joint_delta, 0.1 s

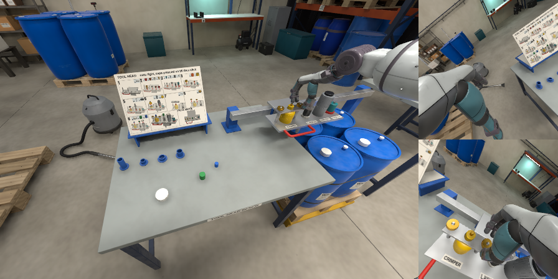R joints 138 77 -117 88 89 -47 10, 762 -609 254, 0 1 -100, 100 4 0, 40, tips 22 28 153, 34 88 154, 9 88 154. L joints 60 79 -3 109 76 -86 20, 635 544 434, 1 0 -100, -100 -1 -1, 119, tips 21 14 152, 30 -130 154, 6 -130 154. Torso joints 430. Base. Head -14 44. Camera 218 -20 648, 70 -18 -69, -24 -97 0

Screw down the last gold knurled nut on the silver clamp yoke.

R501507502506501498493499t500501499i500501501 L499501501501500500501500t500500500 B500500500
